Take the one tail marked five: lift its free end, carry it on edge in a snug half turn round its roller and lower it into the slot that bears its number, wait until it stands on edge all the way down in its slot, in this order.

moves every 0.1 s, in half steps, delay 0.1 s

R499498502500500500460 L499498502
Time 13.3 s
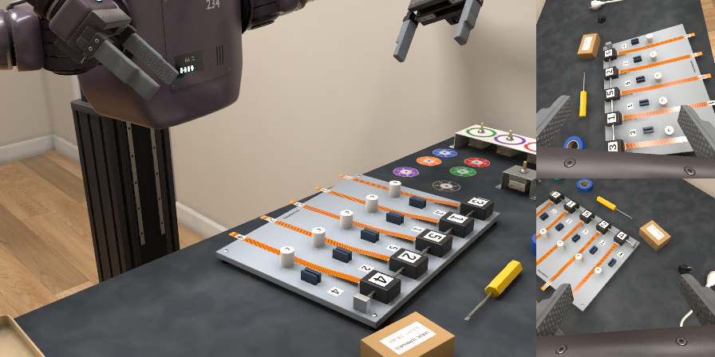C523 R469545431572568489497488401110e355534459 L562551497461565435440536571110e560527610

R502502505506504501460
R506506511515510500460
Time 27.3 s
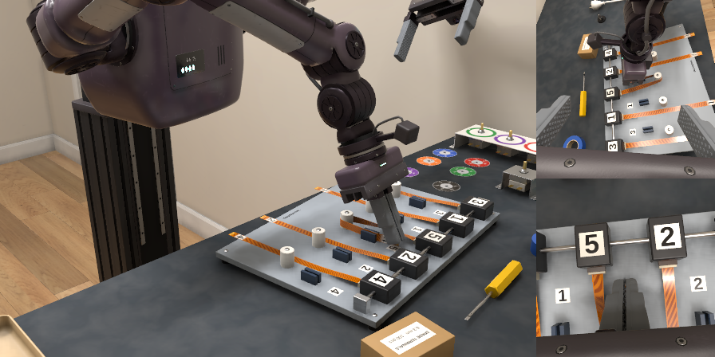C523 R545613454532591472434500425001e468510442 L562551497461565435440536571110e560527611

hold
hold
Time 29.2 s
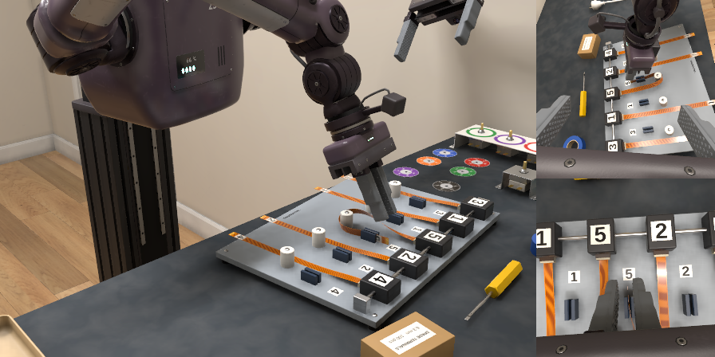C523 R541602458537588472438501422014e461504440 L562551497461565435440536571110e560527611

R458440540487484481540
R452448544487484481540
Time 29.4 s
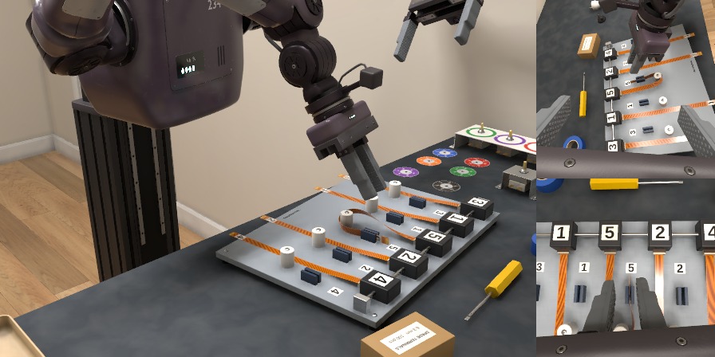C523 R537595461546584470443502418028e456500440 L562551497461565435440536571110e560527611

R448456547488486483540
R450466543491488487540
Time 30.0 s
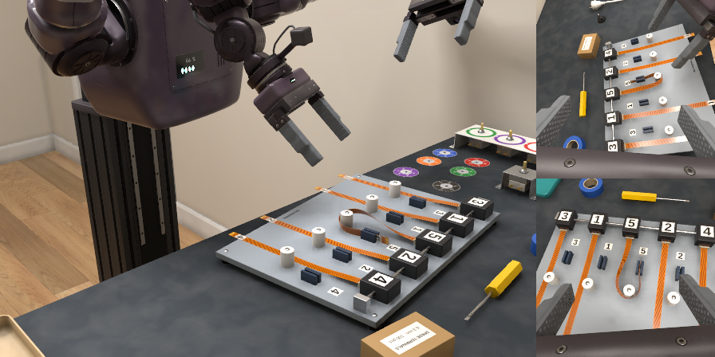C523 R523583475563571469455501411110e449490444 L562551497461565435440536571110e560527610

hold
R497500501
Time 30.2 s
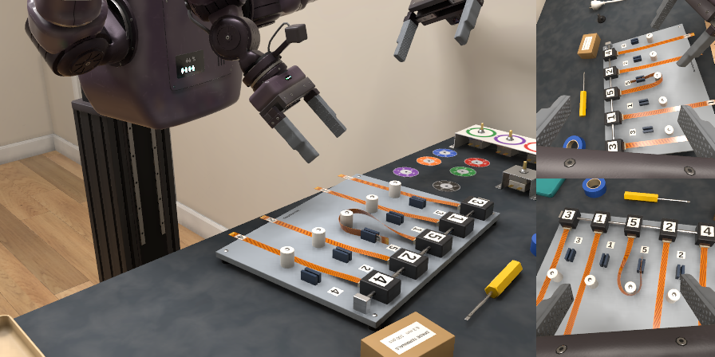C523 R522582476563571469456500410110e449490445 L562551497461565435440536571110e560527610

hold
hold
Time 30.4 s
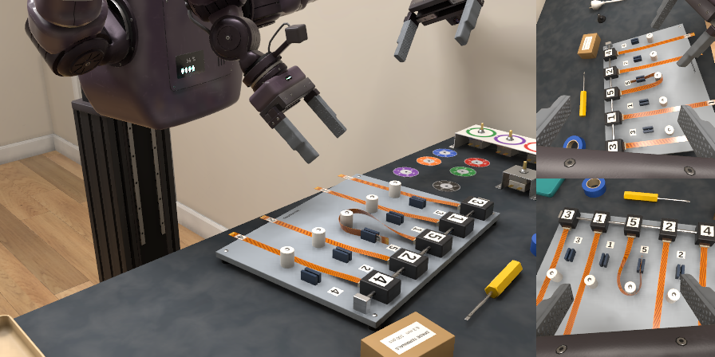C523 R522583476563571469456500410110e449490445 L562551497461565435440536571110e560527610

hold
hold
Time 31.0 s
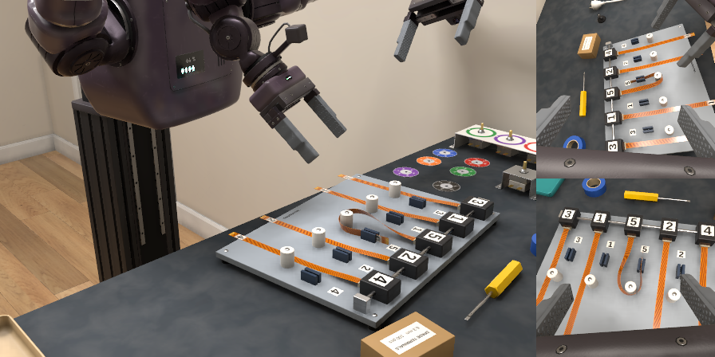C523 R522583476563571469456500410110e449490445 L562551497461565435440536571110e560527610

hold
hold
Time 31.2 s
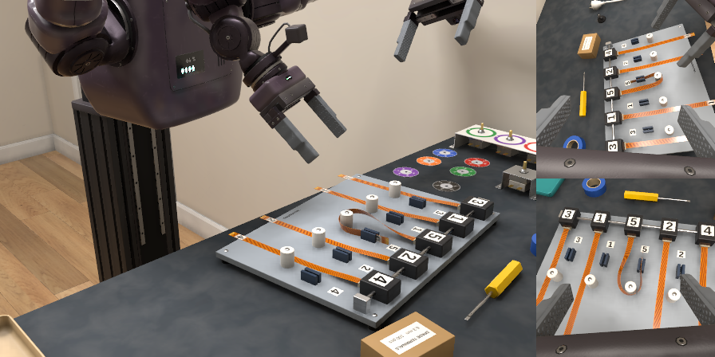C523 R522583476563571469456500410110e449490445 L562551497461565435440536571110e560527610

done
